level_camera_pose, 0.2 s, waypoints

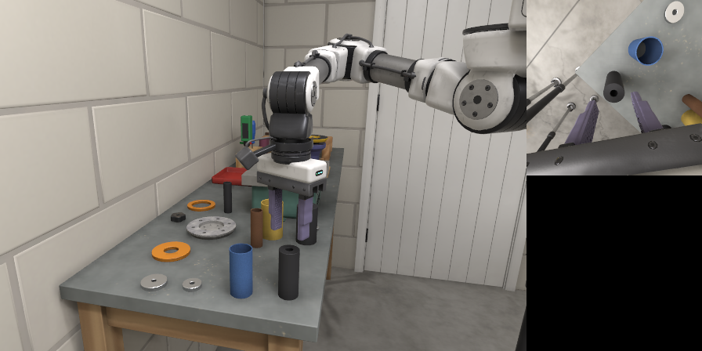R 46 245 570, 1 100 1, -73 0 69, 49. Base. Camera 377, 0 26 97, 100 0 0
R511561393501600501427500569049 B500500500

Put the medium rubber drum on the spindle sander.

R511567393
